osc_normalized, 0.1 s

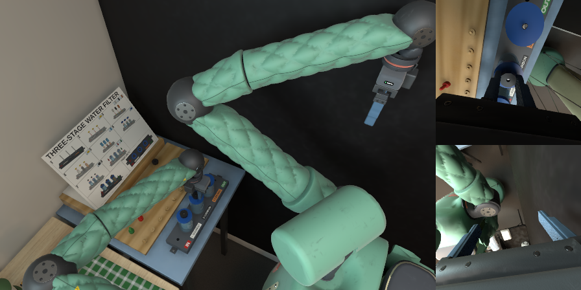R 102 -365 1523, 0 0 -100, 0 -100 0, 110. L 545 -168 1015, 1 -1 -100, -99 -11 0, 27. Base. Camera 133 316 2059, 34 -54 -77, -86 -51 -2

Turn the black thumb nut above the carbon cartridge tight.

[0.000, 0.000, 0.000, 0.000, 0.000, 0.000, -1.00, 0.000, 0.000, 0.000, -0.001, 0.001, -0.005, 0.31, 0.000, 0.000, 0.000]
